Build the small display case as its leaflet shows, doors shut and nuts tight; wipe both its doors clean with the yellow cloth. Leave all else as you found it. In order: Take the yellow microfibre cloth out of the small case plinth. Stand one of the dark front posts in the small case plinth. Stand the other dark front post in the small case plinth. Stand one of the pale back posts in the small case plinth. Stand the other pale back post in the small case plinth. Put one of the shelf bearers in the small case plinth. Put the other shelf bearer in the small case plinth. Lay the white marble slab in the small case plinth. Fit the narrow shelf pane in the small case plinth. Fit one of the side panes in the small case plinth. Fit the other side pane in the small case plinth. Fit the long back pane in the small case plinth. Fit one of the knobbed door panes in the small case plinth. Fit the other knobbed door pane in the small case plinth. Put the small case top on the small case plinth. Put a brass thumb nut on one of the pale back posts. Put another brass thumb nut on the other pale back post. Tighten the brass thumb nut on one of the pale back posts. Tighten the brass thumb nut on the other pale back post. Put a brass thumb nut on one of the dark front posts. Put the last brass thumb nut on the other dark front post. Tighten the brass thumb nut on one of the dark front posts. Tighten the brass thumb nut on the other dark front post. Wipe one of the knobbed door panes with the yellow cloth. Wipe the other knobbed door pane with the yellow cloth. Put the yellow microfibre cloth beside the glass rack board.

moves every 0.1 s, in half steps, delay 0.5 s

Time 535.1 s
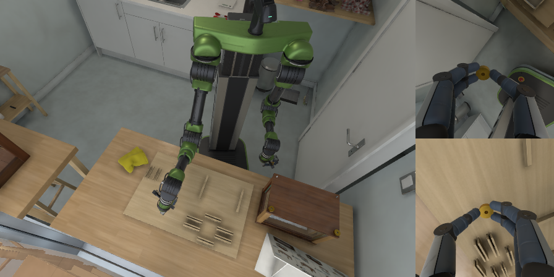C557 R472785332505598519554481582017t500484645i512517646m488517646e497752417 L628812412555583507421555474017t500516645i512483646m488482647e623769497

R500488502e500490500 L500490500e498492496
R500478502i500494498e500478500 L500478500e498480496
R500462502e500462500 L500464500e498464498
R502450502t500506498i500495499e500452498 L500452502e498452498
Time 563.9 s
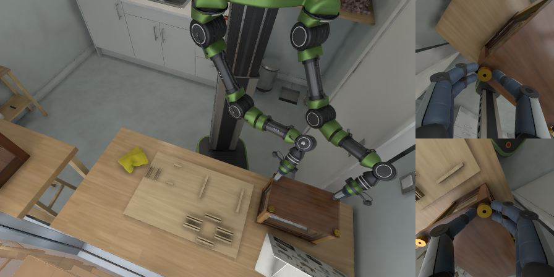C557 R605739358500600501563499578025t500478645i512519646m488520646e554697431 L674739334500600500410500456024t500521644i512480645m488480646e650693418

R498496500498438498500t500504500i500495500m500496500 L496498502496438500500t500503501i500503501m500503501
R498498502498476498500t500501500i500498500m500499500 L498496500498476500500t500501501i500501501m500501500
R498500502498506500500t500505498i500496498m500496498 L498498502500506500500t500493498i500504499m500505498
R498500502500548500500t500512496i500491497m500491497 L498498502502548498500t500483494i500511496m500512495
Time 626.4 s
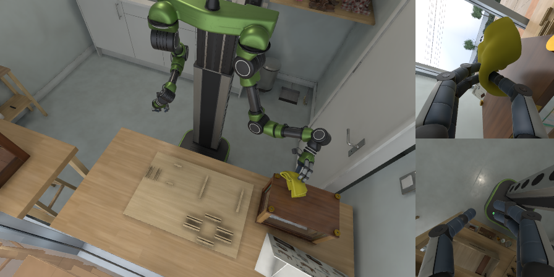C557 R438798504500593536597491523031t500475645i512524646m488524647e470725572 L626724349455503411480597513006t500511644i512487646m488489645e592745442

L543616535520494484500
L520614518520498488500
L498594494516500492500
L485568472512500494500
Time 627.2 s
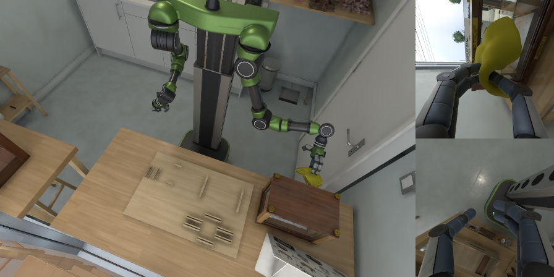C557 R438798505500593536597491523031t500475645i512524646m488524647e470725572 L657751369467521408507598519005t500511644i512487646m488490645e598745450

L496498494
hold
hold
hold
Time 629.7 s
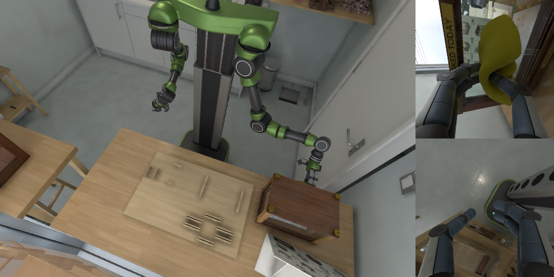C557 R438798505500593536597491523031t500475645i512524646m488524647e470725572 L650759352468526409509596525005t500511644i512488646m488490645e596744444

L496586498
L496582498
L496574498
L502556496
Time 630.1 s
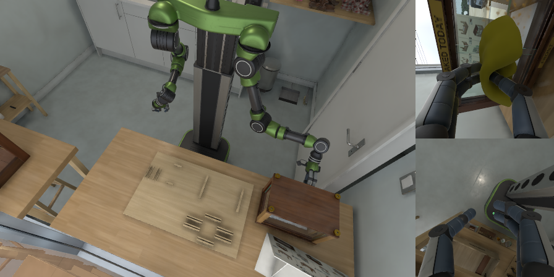C557 R438798505500593536597491523031t500475645i512524646m488524647e470725572 L650763351468526409509596525005t500511644i512488646m488490645e595745445

L518528488
L528498485
L524468487
L512446492
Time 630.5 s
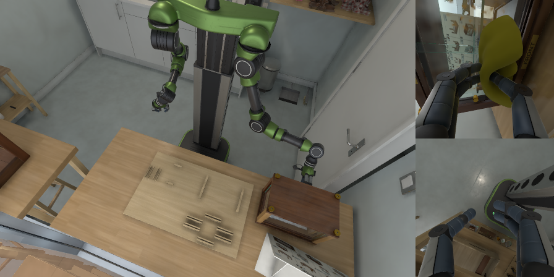C557 R438798505500593536597491523031t500475645i512524646m488524647e470725571 L650776351468525409508597524005t500511644i512488646m488490645e594745445

L502426496
L498416498
L496412498
L496416498
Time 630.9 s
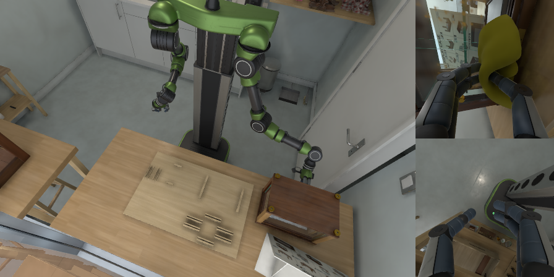C557 R438798505500593536597491523031t500475645i512524646m488524647e470725571 L652782351468525409508597524005t500511644i512488646m488490645e597744444

L496426498
L504444496
L518468490
L528496487
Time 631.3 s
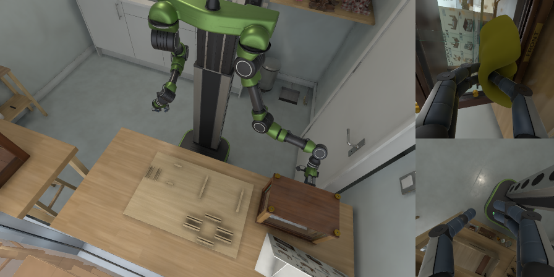C557 R438798504500593536597492523031t500475645i512524646m488524647e470725571 L654773350468526409509597524005t500511644i512488646m488490645e598743443

L524526489
L512552492
L502570496
L498580496
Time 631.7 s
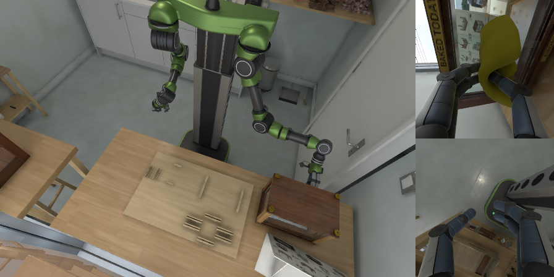C557 R438798505500593536597491523031t500475645i512524646m488524647e470725572 L654761350468526409509597524005t500511644i512488646m488490645e599743443

L496584498
L496582498
L494572498
L500556494
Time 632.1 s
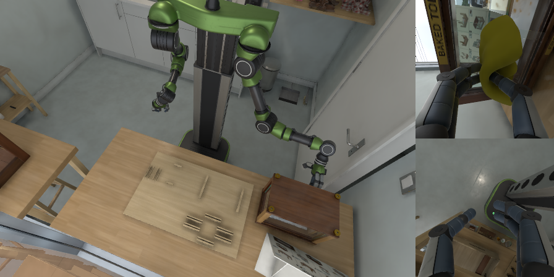C557 R438798505500593536597491523031t500475645i512524646m488524647e470725571 L658763348468525409509597524005t500511644i512488646m488490645e602740441

L514528488
L524500487
L522470486
L512446490
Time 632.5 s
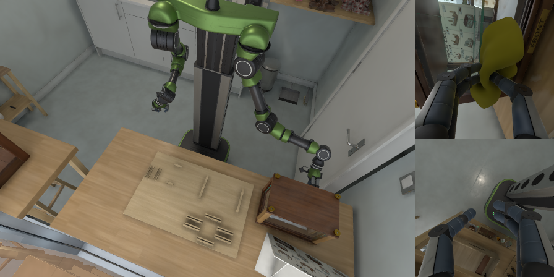C557 R438798505500593536597491523031t500475645i512524646m488524647e470725571 L659776348468525409508597524005t500511644i512488646m488490645e602740441

L502426494
L498414498
L496410498
L496416498
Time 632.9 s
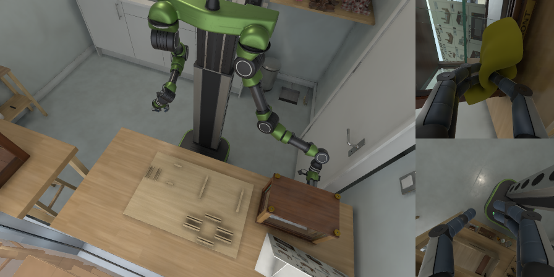C557 R438798505500593536597491523031t500475645i512524646m488524647e470725571 L660782348468525409508597524005t500511644i512488646m488490645e605739440

L496426498
L496440498
L496462498
hold
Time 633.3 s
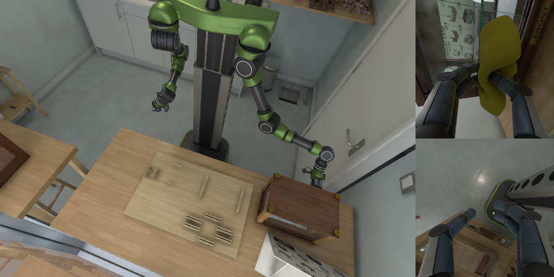C557 R438798504500593536597492523031t500475645i512524646m488524647e470725571 L662773347468526409509597524005t500511644i512488646m488490645e605738439

L498490498
hold
hold
hold
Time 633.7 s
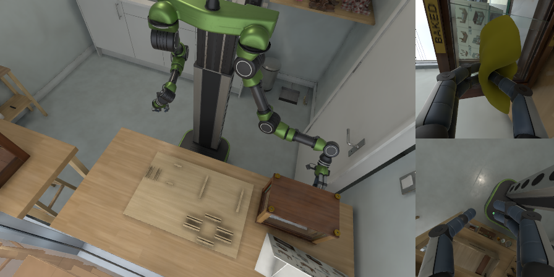C557 R438798505500593536597491523031t500475645i512524646m488524647e470725571 L662761347468526409509597524005t500511644i512488646m488490645e606738439

L498498514
L497498526
L487498540
L475496545
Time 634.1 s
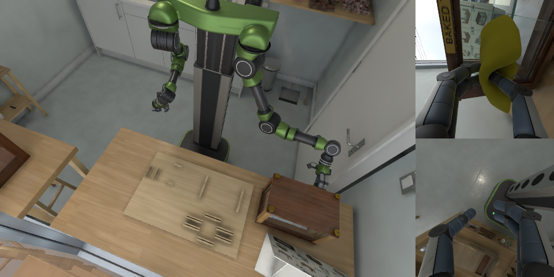C557 R438798504500593536597491523031t500475645i512524646m488524647e470725571 L662759347468526409509597524005t500511644i512488646m488490645e606738439

L453498543
L435496535500502500500
L419498530
L415498526
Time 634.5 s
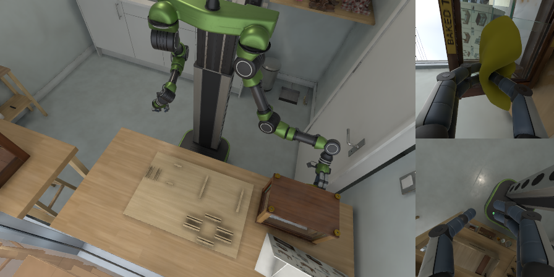C557 R438798504500593536597491523031t500475645i512524646m488524647e470725571 L662759349468526409509597524005t500511644i512488646m488490645e606738440

L413498526
L415498524
L424498514
L434498501
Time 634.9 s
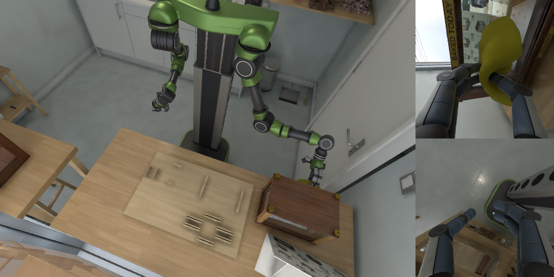C557 R438798505500593536597491523031t500475645i512524646m488524647e470725571 L655758355468526409509597524005t500511644i512488646m488490645e599743444

L452498485
L469498475
L482498478
L492498486
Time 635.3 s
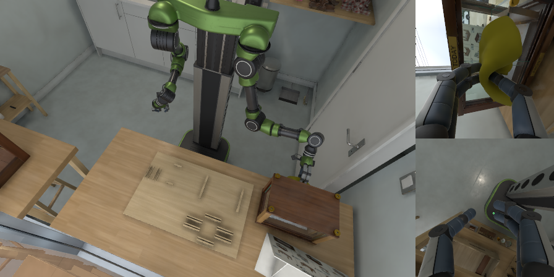C557 R438798504500593536597491523031t500475645i512524646m488524647e470725572 L641759359468526409509597524005t500511644i512488646m488490645e589748450

hold
hold
hold
hold
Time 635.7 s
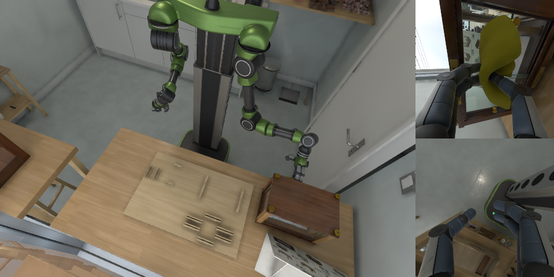C557 R438798504500593536597491523031t500475645i512524646m488524647e470725571 L634758357468526409508597524005t500511644i512488646m488490645e583750452

L496514498
L496542498
L496568498
L498582498
L498586498
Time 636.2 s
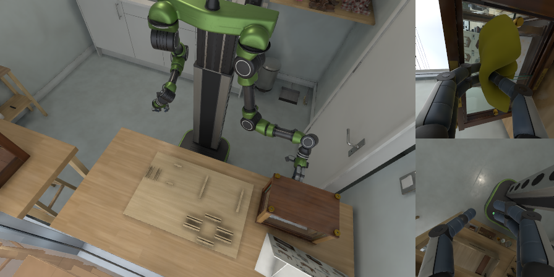C557 R438798505500593536597491523031t500475645i512524646m488524647e470725572 L633758356467526409508597524005t500511644i512488646m488490645e583750451

L498586498
L496582498
L496572498502500498500
L488552502
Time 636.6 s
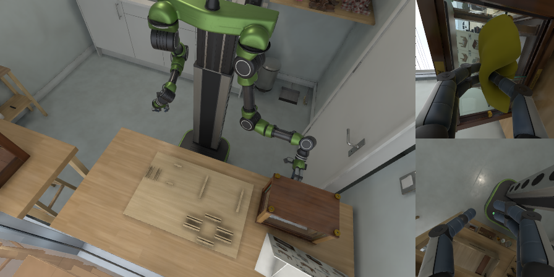C557 R438798505500593536597491523031t500475645i512524646m488524647e470725572 L633765356467525409508597524005t500511644i512488646m488490645e582750452

L474526507
L468494509
L472464505
L484442502
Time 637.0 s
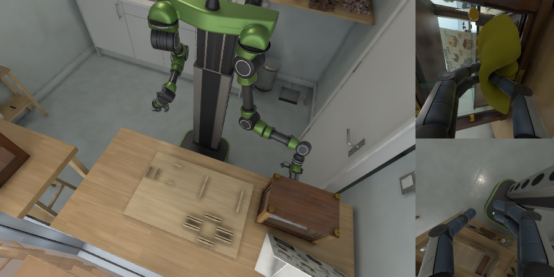C557 R438798505500593536597491523031t500475645i512524646m488524647e470725572 L633778355467525409508597524005t500511644i512488646m488490645e581751453

L492424500
L496416498
L498414498
L498418496
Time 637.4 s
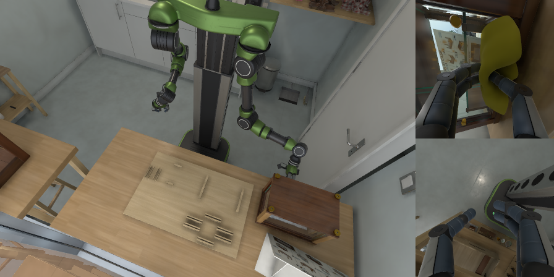C557 R438798505500593536597491523031t500475645i512524646m488524647e470725572 L630782357467526409509596525005t500511644i512488646m488490645e578751454

L498428496
L488448500
L472474507
L466504509
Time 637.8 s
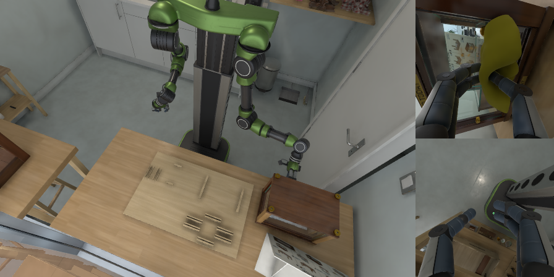C557 R438798505500593536597491523031t500475645i512524646m488524647e470725572 L629771357468527409509596525005t500511644i512488646m488490645e577752455

L472534507
L484556502
L492574500
L496582498
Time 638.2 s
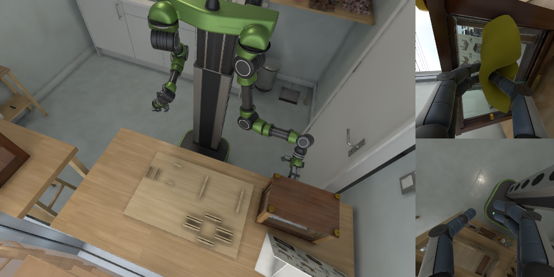C557 R438798505500593536597491523031t500475645i512524646m488524647e470725572 L628760357468527409509596525005t500511644i512488646m488490645e579751453

L498586498
L498582498
L496572498
L488552500
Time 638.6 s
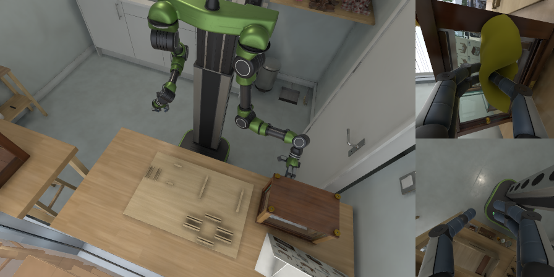C557 R438798505500593536597491523031t500475645i512524646m488524647e470725572 L625765358467526409509596525005t500511644i512488646m488490645e575752456

L474524505
L468494507
L474464505
L484442502
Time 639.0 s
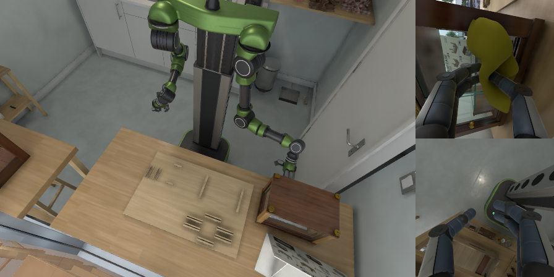C557 R438798505500593536597491523031t500475645i512524646m488524647e470725571 L625778358467526409509597524005t500511644i512488646m488490645e574752457

L492426500
L496418498
L498414496
L498418496
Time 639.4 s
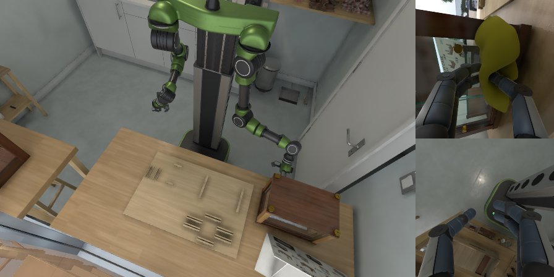C557 R438798505500593536597491523031t500475645i512524646m488524647e470725572 L622782359467526409509596525005t500511644i512488646m488490645e571753459

L496426496
L496444498
L496466498
hold
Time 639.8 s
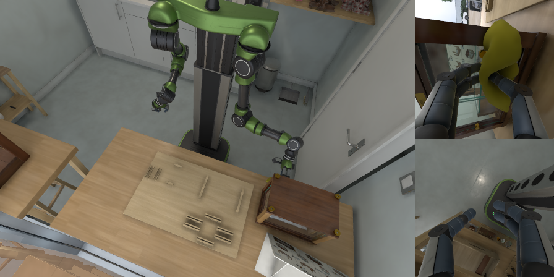C557 R438798505500593536597491523031t500475645i512524646m488524647e470725572 L621771360468527409509596525005t500511644i512488646m488490645e571753459

hold
L498496496
hold
hold
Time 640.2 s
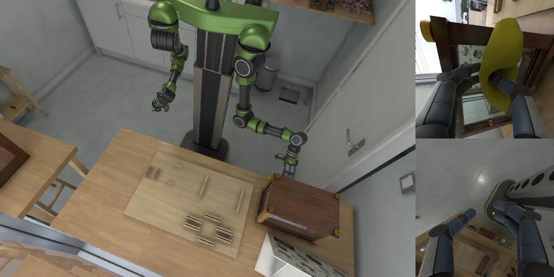C557 R438798505500593536597491523031t500475645i512524646m488524647e470725572 L621760360468527409509596525005t500511644i512488646m488490645e573753458

L504498512
L507498526
L515498544
L521500560
L520504572500502498500
L514510578504506496500
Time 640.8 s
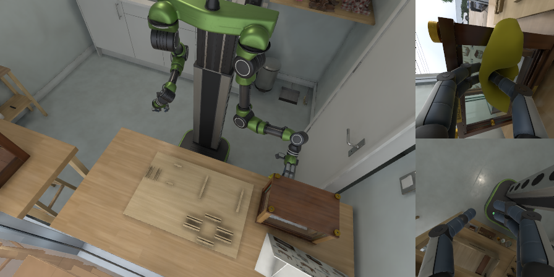C557 R438798505500593536597491523031t500475645i512524646m488524647e470725572 L620759360467527409509596525005t500511644i512488646m488490645e573752457

L488524576512516488500
L461536569522530480500
L433544555529544471500
L413544540531554467500
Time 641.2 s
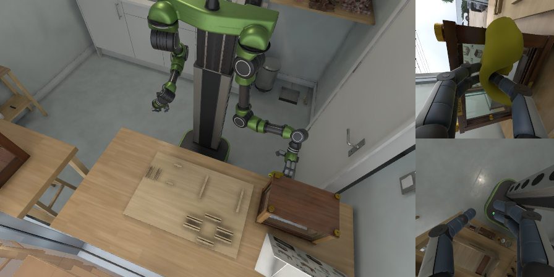C557 R438798504500593536597491523031t500475645i512524646m488524647e470725571 L622759365467526409509596525005t500511644i512488646m488490645e572753459

L406536520529562463500
L402526504525566463500
L404514486519568460500
L407508474515568460500
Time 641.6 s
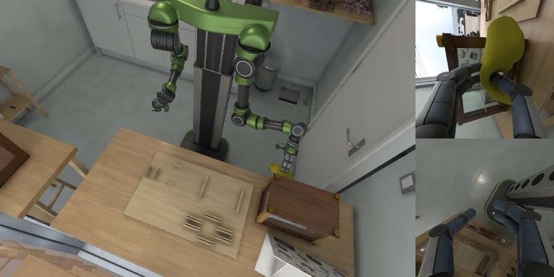C557 R438798505500593536597491523031t500475645i512524646m488524647e470725572 L622762377463533413516594529005t500511644i512488646m488490645e569753462

L407502466511568460500
L407498462509570460500
L405496462507570460500
L405492462505570460500
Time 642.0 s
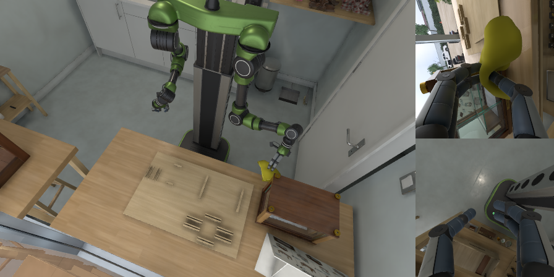C557 R438798505500593536597491523031t500475645i512524646m488524647e470725572 L607769382447554435543584534005t500512644i512488646m488490645e566753463

L405490462503570460500
L407488460501568460500
L407484458499568458500m500519492
L405482456499568458500
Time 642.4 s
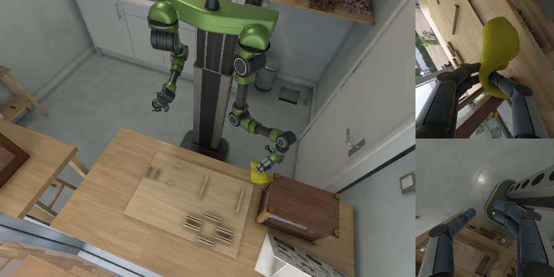C557 R438798504500593536597491523031t500475645i512524646m488524647e470725572 L592771378441571462570569518005t500512644i512488646m488490645e566753460

L403478456497566456500
L403476456495566456500
L399472456491564454500
L395470456489564456500
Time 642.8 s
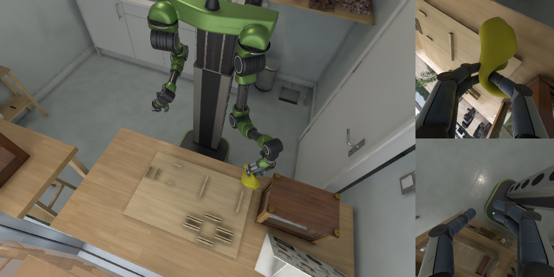C557 R438798504500593536597491523031t500475645i512524646m488524647e470725571 L577770372448585487586550489005t500512644i512488646m488490645e566753454

L393474458487560458500
L397482460485554464500
L423508470487538476500
L452536483490524486500
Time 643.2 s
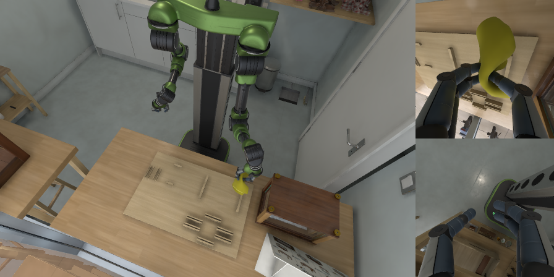C557 R438798504500593536597491523031t500475645i512524646m488524647e470725572 L562767365469595502585529456005t500512644i512488646m488491645e562751446

L478560494
L492572498
L498578500
L500580500
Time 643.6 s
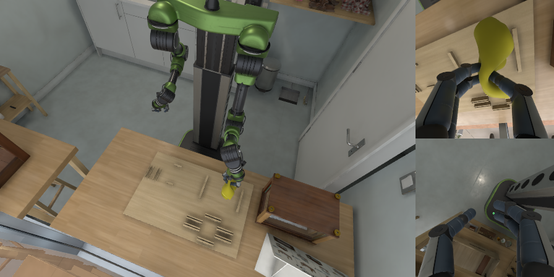C557 R438798504500593536597491523031t500475645i512524646m488524647e470725572 L546763357494600503570507428005t500512644i512488646m488491645e555750441

L500578502
L500574502
L502564502
L502552502
